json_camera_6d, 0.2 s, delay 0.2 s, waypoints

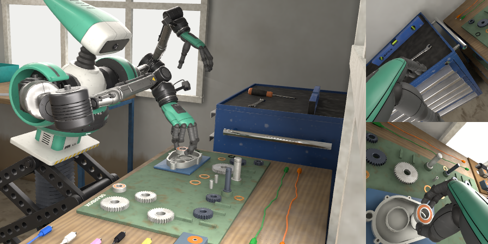R 1 78 1222, -5 97 24, 69 20 -69, 35, tips 15 21 124, 24 71 125, 6 71 125, -10 41 57, -22 41 51. L 42 -214 1601, -5 97 23, -92 -13 37, 96, tips 15 12 123, 21 -106 124, 4 -106 125, -13 -107 122, -28 -104 102. Base. Camera 422, 5 -97 -23
{"right": {"position": [0.001, 0.078, 1.222], "rotation": [0.718, -0.132, 0.684, 0.695, 0.203, -0.690], "gripper": 0.035, "thumb": [0.015, 0.021, 0.124], "index": [0.024, 0.071, 0.125], "middle": [0.006, 0.071, 0.125], "ring": [-0.010, 0.041, 0.057], "little": [-0.022, 0.041, 0.051]}, "left": {"position": [0.042, -0.214, 1.601], "rotation": [-0.390, 0.194, -0.900, -0.920, -0.132, 0.370], "gripper": 0.096, "thumb": [0.015, 0.012, 0.123], "index": [0.021, -0.106, 0.124], "middle": [0.004, -0.106, 0.125], "ring": [-0.013, -0.107, 0.122], "little": [-0.028, -0.104, 0.102]}, "base": [0.000, 0.000, 0.000]}

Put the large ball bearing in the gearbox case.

{"right": {"position": [0.008, 0.073, 1.271], "rotation": [0.737, -0.125, 0.664, 0.674, 0.208, -0.709], "gripper": 0.021, "thumb": [0.016, 0.039, 0.120], "index": [0.023, 0.062, 0.123], "middle": [0.006, 0.060, 0.122], "ring": [-0.010, 0.043, 0.055], "little": [-0.021, 0.041, 0.051]}, "left": {"position": [0.042, -0.214, 1.601], "rotation": [-0.390, 0.193, -0.900, -0.919, -0.132, 0.370], "gripper": 0.096, "thumb": [0.015, 0.012, 0.123], "index": [0.021, -0.106, 0.124], "middle": [0.004, -0.106, 0.125], "ring": [-0.013, -0.107, 0.122], "little": [-0.028, -0.104, 0.102]}, "base": [0.000, 0.000, 0.000]}
